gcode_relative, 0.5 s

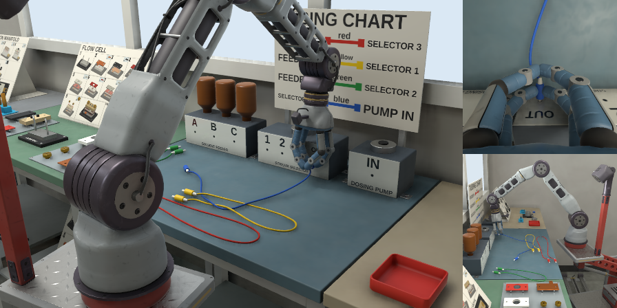R 819 -149 53, -14 2 -99, 19 98 0, 0, tips 18 -5 145, 18 5 145, -18 10 144, -18 -11 144. Base. Camera -270 -540 512, 82 46 -35, 48 -88 -3

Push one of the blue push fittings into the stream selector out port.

G91 G1 X-0.5 Y0.4 Z-0.2 A0.0 B0.0 C0.0 S20.3
M100 (thumb) 0.0 -35.6 16.4
M100 (index) 0.0 47.5 26.2
M100 (middle) 0.0 40.7 22.9
M100 (ring) 0.0 -40.2 21.9
